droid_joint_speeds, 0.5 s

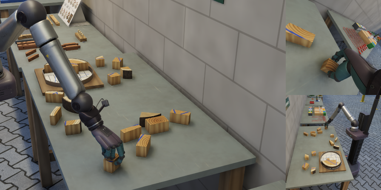R joints 70 56 0 89 -5 -2 5, 285 -562 43, 0 0 -100, 35 -94 0, 31, tips 15 23 124, 23 69 125, 6 69 125, -10 40 63, -21 40 56. Torso joints 770. Base. Camera -391 -1579 892, 56 70 -44, 78 -62 1

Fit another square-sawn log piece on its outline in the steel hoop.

[-0.04, -0.16, -0.02, 0.10, 0.02, 0.06, 0.01, 0.83, 0.000, 0.000, 0.000, 0.000, 0.000, 0.000, 0.000, 0.000, 0.000, 0.000, 0.002, -0.008, -0.001, 0.002, -0.007, 0.000, 0.000, 0.000, 0.000]
